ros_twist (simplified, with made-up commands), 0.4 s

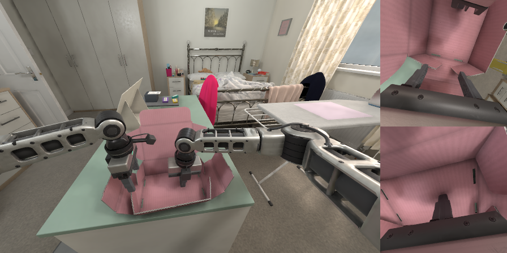R 428 -27 15, 0 8 -100, 5 -100 -8, 0. L 426 139 87, 1 -3 -100, -100 -5 -1, 75. Base. Head -8 32. Camera 127 -13 460, 84 -12 -53, -14 -99 0

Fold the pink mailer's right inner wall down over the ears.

right_twist: {linear: {x: 0.000, y: 0.000, z: 0.000}, angular: {x: 0.00, y: 0.00, z: 0.00}}
right_gripper: {position: 0.000}
left_twist: {linear: {x: -0.008, y: -0.016, z: -0.040}, angular: {x: 0.00, y: 0.00, z: 0.00}}
left_gripper: {position: 0.051}
cmd_vel: {linear: {x: 0.000, y: 0.000}, angular: {z: 0.000}}
head: {pan: 0.00, tilt: 0.00}
